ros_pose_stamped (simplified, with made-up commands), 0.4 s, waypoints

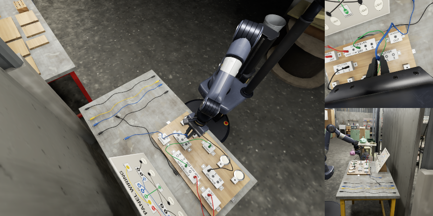R 528 170 184, 36 0 -93, 0 -100 0, 11. Base. Camera 841 326 1008, -32 -39 -87, -80 60 3
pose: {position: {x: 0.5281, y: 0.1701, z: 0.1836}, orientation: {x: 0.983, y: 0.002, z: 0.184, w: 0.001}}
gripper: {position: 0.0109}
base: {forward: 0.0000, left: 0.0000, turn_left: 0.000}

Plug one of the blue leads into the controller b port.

pose: {position: {x: 0.5823, y: 0.2027, z: 0.1022}, orientation: {x: 0.957, y: 0.001, z: 0.292, w: 0.000}}
gripper: {position: 0.0000}
base: {forward: 0.0000, left: -0.0001, turn_left: 0.000}
